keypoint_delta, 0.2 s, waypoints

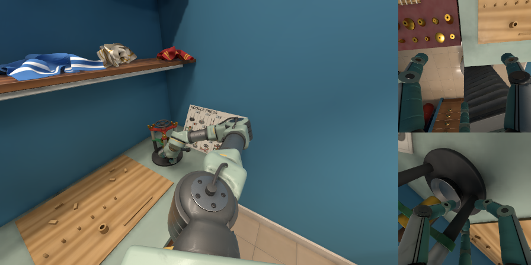R -186 570 635, -38 82 43, -38 29 -88, 41, tips 0 -27 146, 25 16 147, -23 16 147. L -422 309 -20, 0 100 0, 10 0 99, 142, tips 0 82 147, 71 -41 147, -71 -41 147. Base. Head -84 32. Camera 635, 0 53 85, 100 0 0

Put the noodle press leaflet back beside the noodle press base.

R500500501502500503499502495t500497501i501500500m498500500 L500500500 B500500500
